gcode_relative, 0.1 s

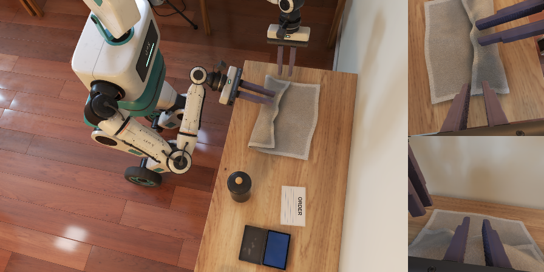R 575 -62 81, 96 -7 -26, -7 -100 0, 24. L 613 46 91, 3 -35 -94, -100 6 -5, 24. Base. Camera 628 -718 1207, -20 39 -90, 97 20 -13

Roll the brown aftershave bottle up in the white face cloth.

T1 G91 G1 X0.0 Y0.0 Z-2.6
